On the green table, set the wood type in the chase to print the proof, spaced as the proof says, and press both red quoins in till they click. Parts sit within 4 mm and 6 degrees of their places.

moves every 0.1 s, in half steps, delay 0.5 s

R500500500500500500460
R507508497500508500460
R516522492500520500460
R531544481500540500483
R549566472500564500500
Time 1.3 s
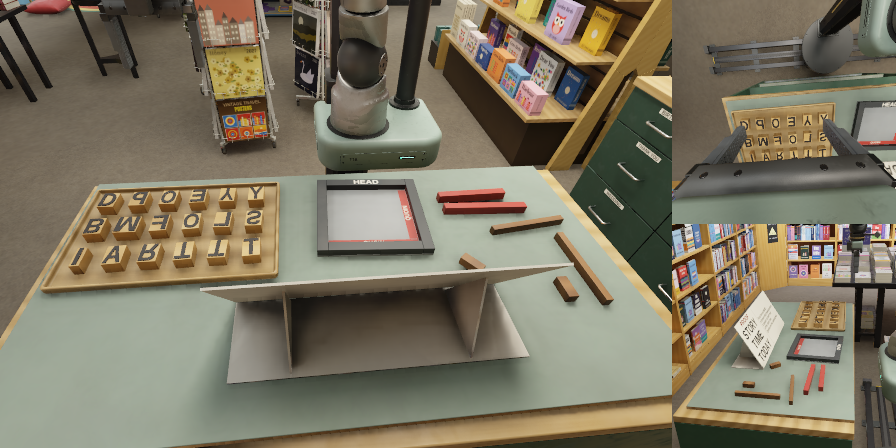C544 R429560409500600500600500510110e505483453

R561580468500578500500
R564586467500584500500
R564588465500584500500
R564586465500584500500
R564586465500584500500
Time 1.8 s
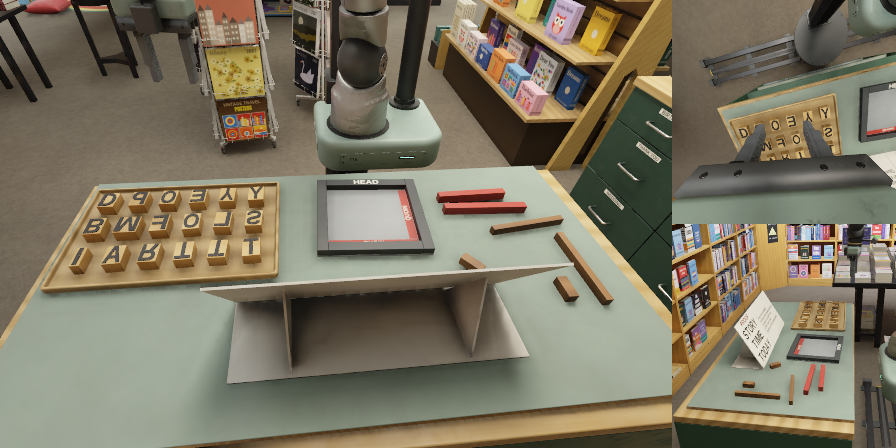C544 R436569405500600500598500479053e507482453

R562584467498582501500
R554572473498570501500
R541554480499554498500
R525534486499536498500
R510516494500516500500
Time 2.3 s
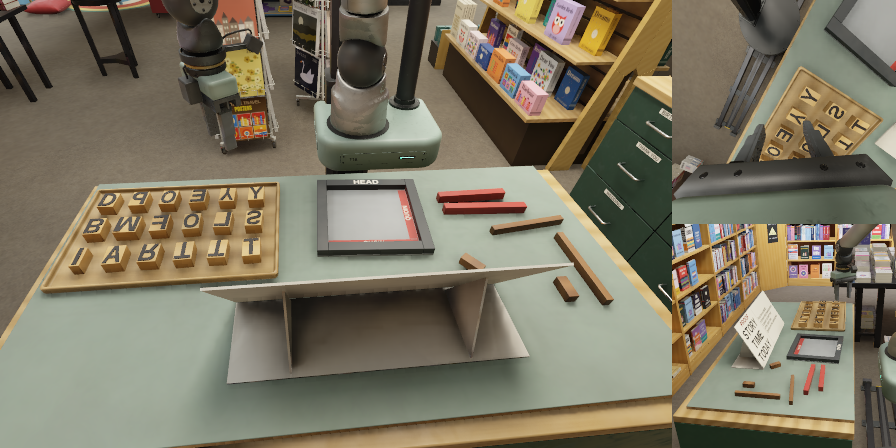C544 R454594395500600501552500415053e508484446

R504504499500504500500
hold
hold
R500502500
R499514498
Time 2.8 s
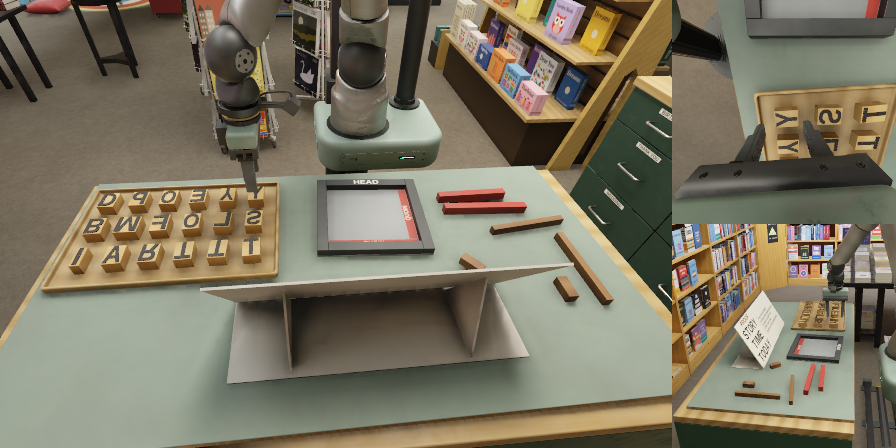C544 R464607390500600500511500401053e508486438

R499526496
R499530496
R502526499
R500516500
R500508500
hold
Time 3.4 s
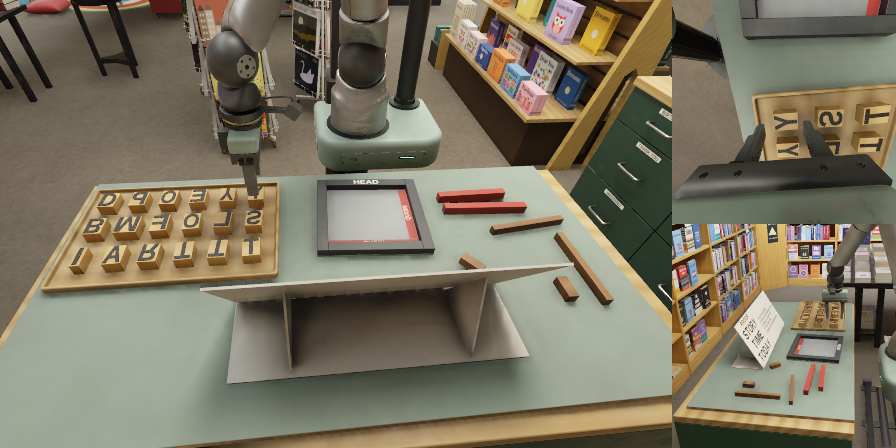C544 R463610389500600500511500401053e508487435

hold
R500500500500502500476
hold
hold
hold
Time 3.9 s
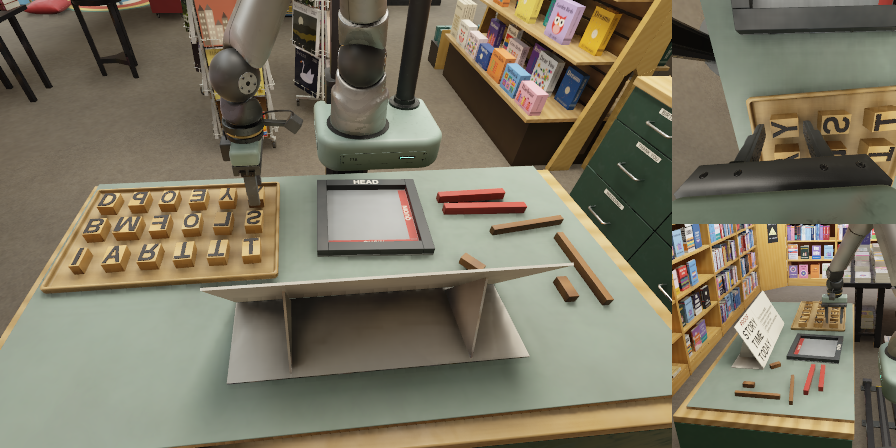C544 R464614389500600500511500401053e507488432

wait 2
R500484500
R504468500
R536456503
R569452508
R599468513500504500500
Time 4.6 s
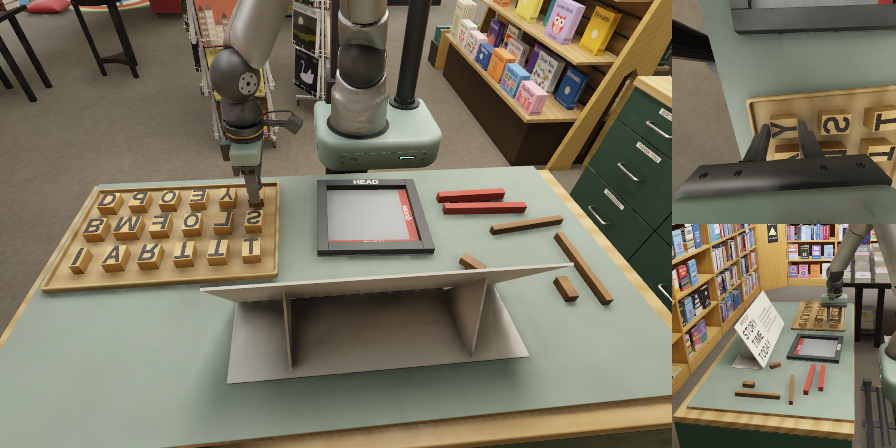C544 R464614389500600500510500400039e507488432

R615488516500506500500
R617498515500506500500
R606502513499506498500
R577512511
R550520507502502499500
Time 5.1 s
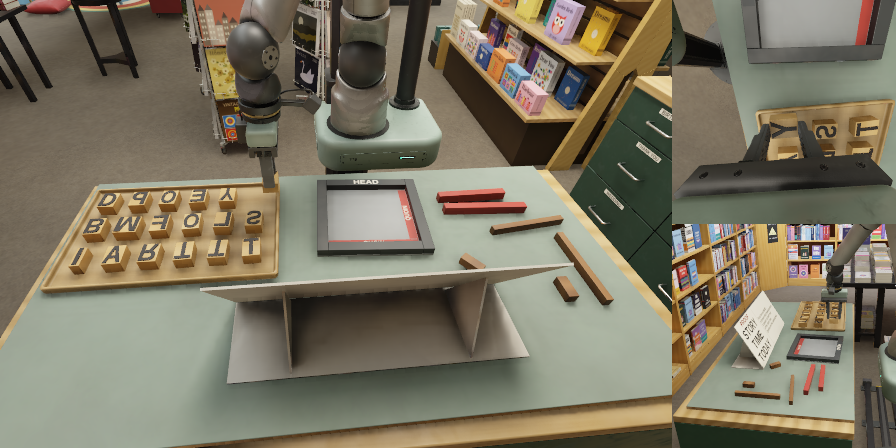C544 R478604391500600500508500400039e513483446

R524516501
R506508500
hold
hold
R500502500
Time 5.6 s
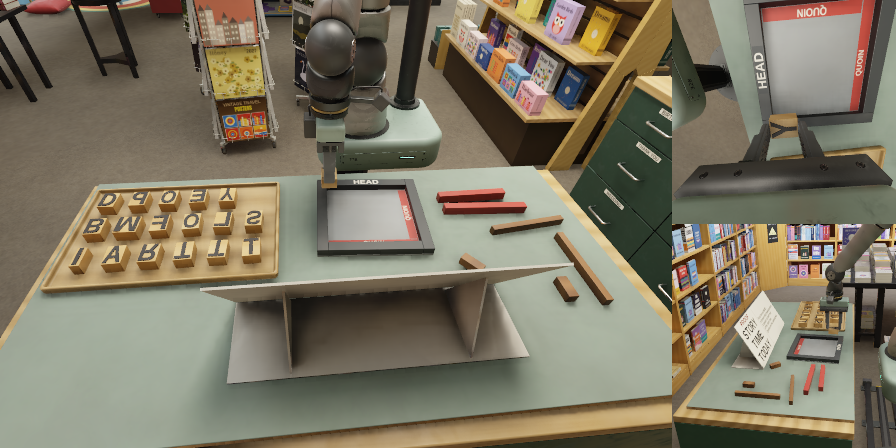C544 R502606394500600500504500400039e516482455

hold
R500500500
hold
hold
R501502497
R503506497
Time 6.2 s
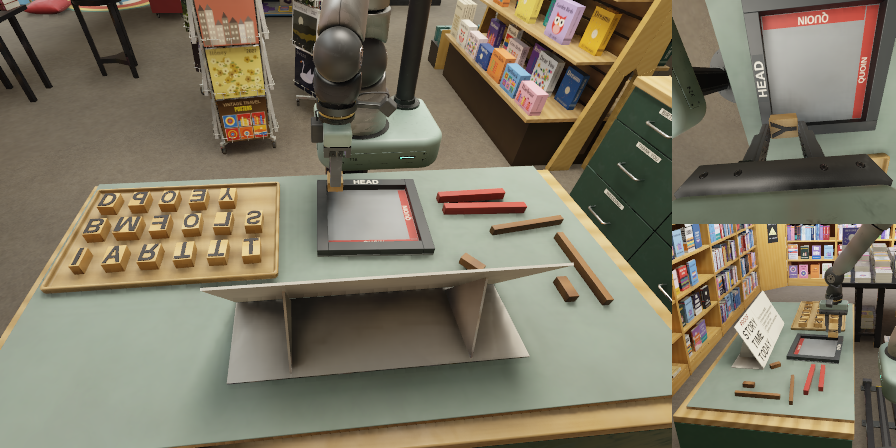C544 R503607394500600500504500400039e517482453

R501514497
R500522500
R500524500
R500524500
R500518500
R500510500
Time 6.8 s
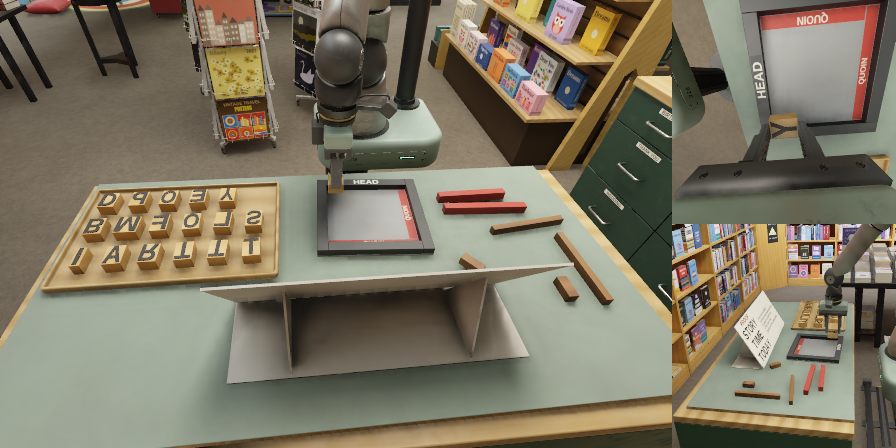C544 R503609394500600500504500400039e517482451

R497504503
R493502505499500498510
R495500504500502500506
hold
R500500500500500500500
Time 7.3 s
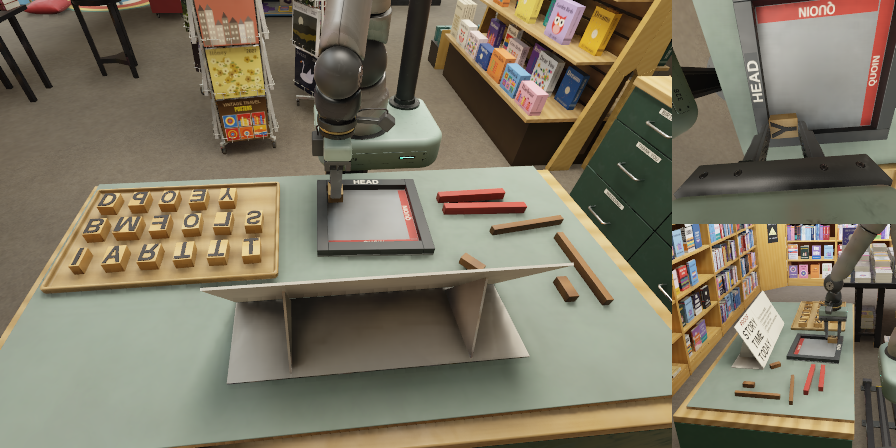C544 R503614394500600500504500400039e518483446

hold
hold
hold
R499484498
R492466495500500500509
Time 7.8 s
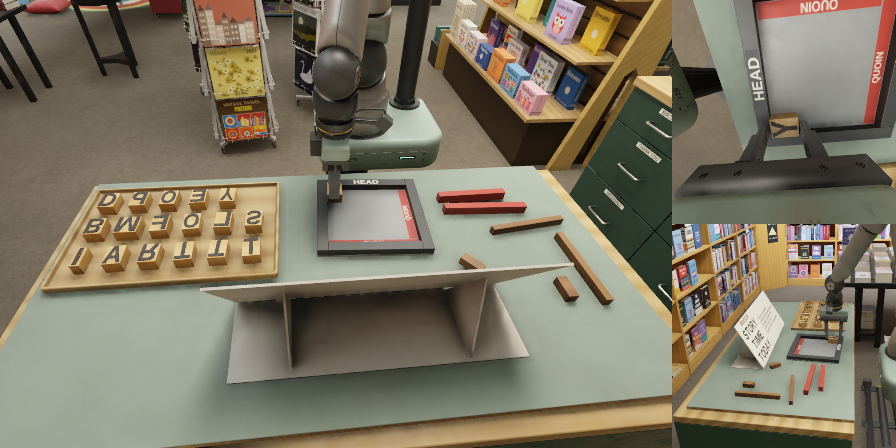C544 R502614394500600500503500400045e517483446

R459460477
R425464456500498500500
R402478441
R392492437500498500500
R386500432
R384500433500498500500
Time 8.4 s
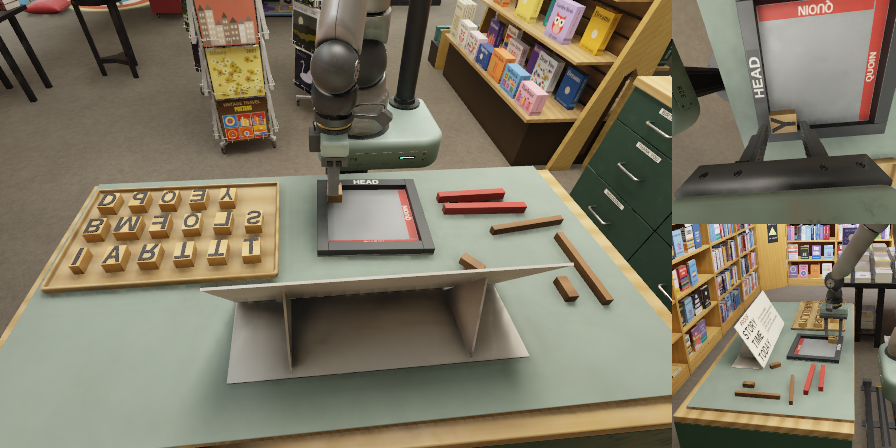C544 R500610393500600500504500400054e516482450

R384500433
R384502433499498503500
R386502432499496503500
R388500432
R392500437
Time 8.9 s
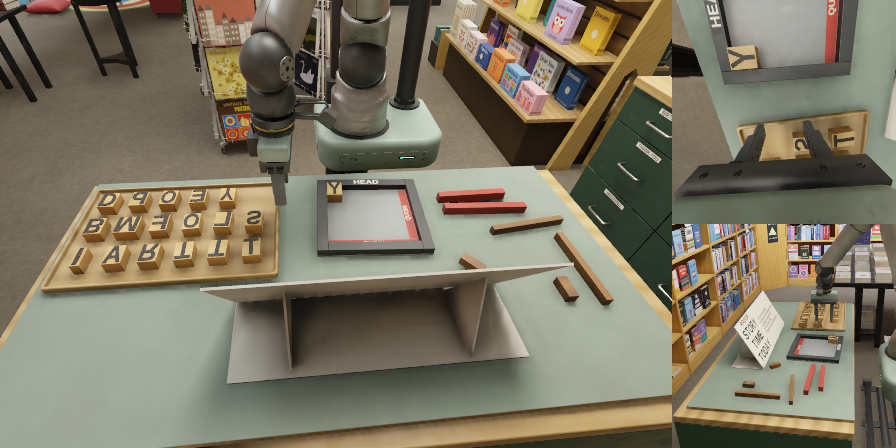C544 R472605376501600500505500400054e510489430

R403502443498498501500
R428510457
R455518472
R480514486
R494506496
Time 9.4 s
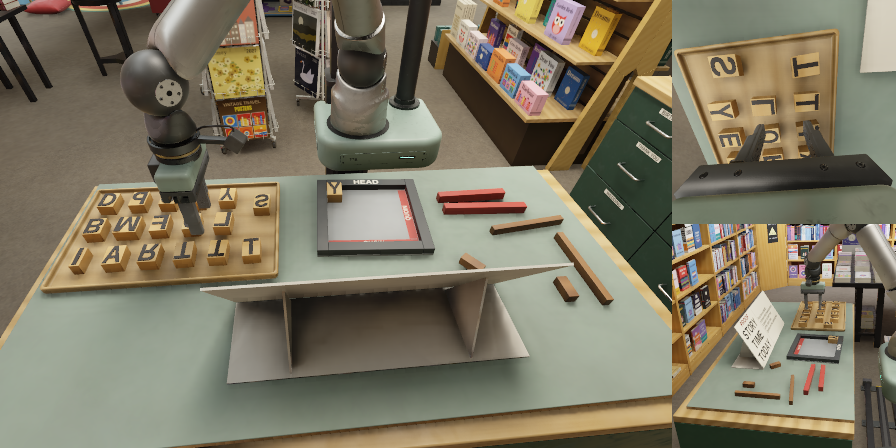C544 R440606358500600501508501400054e494503410

hold
R500500500
hold
hold
R502512499
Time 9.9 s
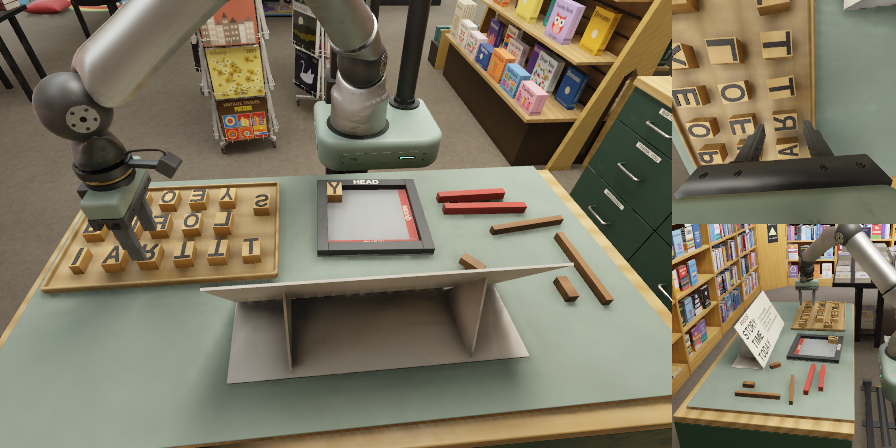C544 R426608349500600500509500400054e486511404

R502524499
R502526499
R500522500
R500514500
R500508500
R500502500500498500500
R500500500
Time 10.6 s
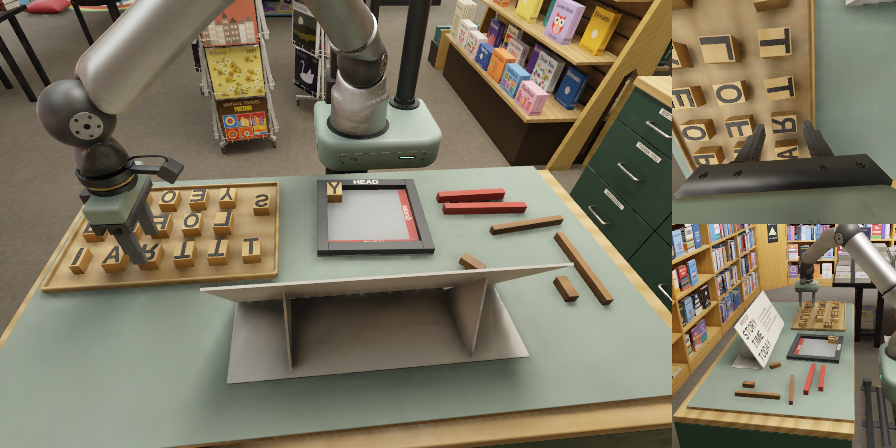C544 R426612349500600500509500400054e486513403

R500500500500500500500
R500500500500500500476
hold
hold
hold
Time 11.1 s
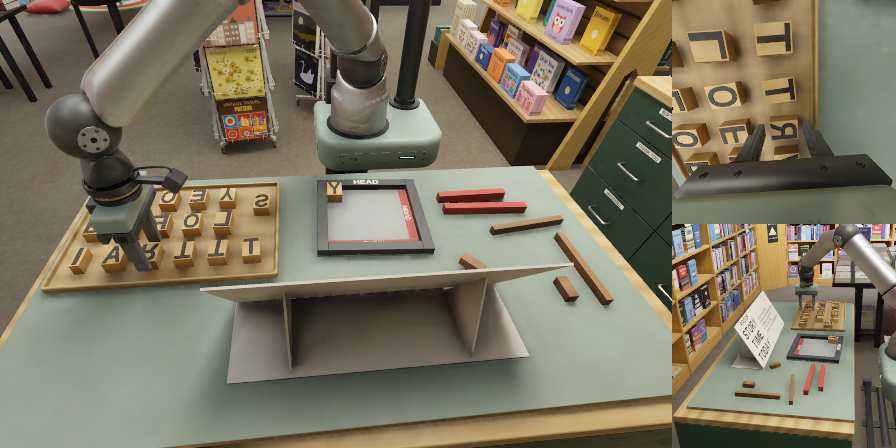C544 R426614349500600500509500400054e485514403

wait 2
R500488500
R503474503
R520456512500494500500
R540450521500482500500
R564462533500456500500
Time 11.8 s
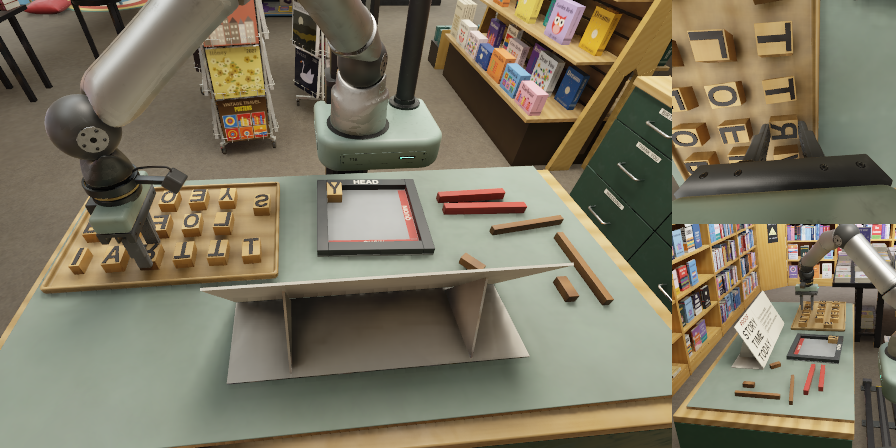C544 R426615349500600500510500400039e485514403

R580482542502430499500
R586494546502414499500
R588498545500404500500
R588500545500402500500
R588500545502402499500
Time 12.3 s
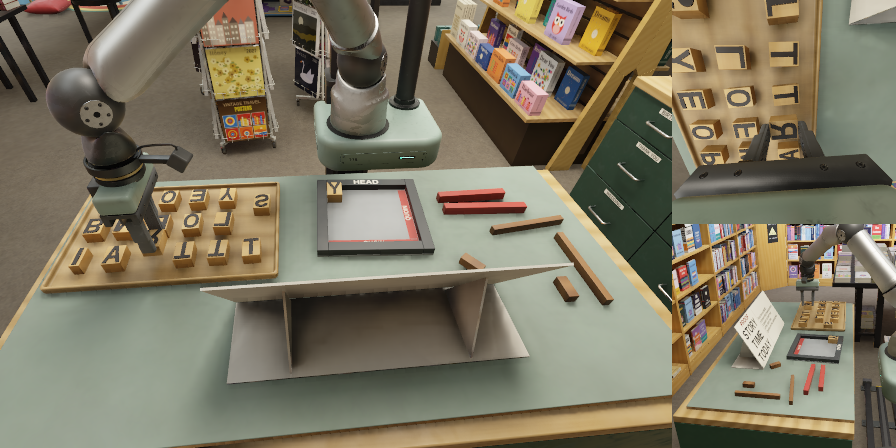C544 R432605352500600499521499402039e492504410

R586500546502402499500
R586500546502402499500
R586500546502404499500
R588500545499404498500
R588498545499402498500
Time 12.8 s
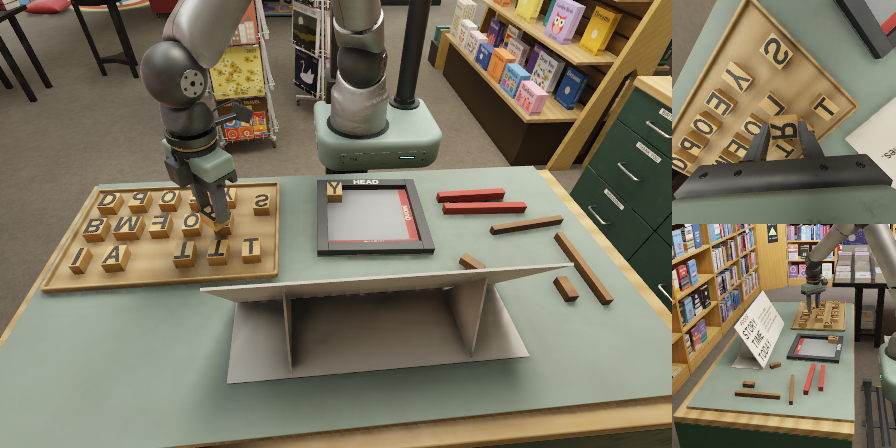C544 R456604365499600500588500453039e500491427

R586498546502402499500
R586500544502402499500
R586500546500404500500
R583502543500408500500
R575504538500418500500
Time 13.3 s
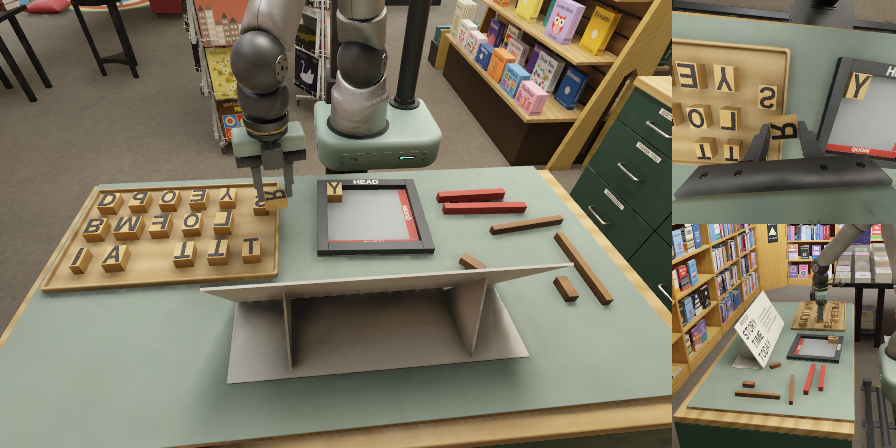C544 R481604378500600499590500544039e508484442

R554512529501442497500
R532518518501464497500
R514516508500482500500
R503506503500496500500
R500502500
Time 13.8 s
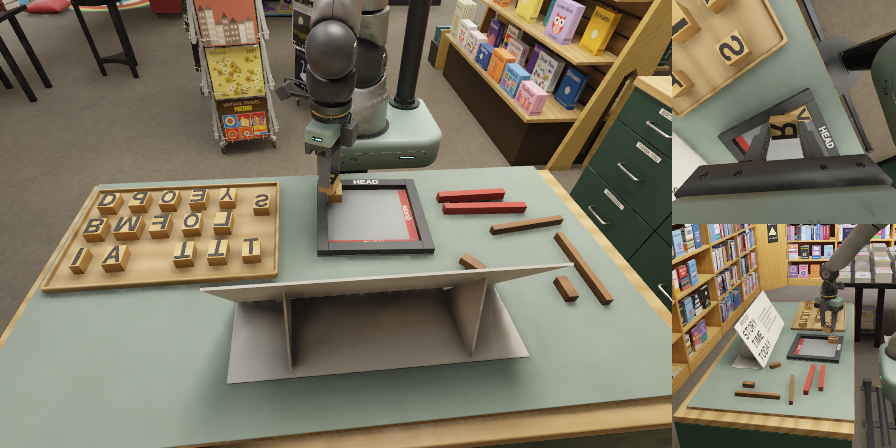C544 R504604390499600500520500598039e516481455

hold
hold
R500498500
R500500500
R499512498
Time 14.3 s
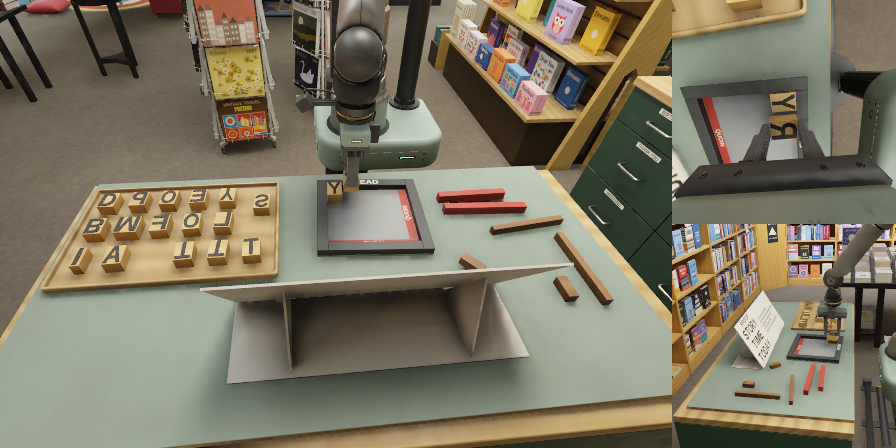C544 R511607394500600500496500600039e516482455

R499526498
R499530498
R500526500
R500516500
R498508501
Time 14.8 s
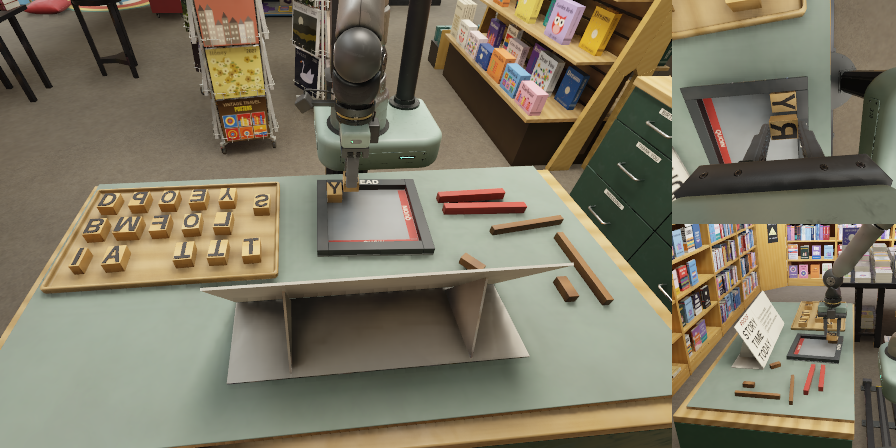C544 R511608394500600500496500600039e516482453

R497504503
R495504504500500500510
R494502502500500500506
hold
hold
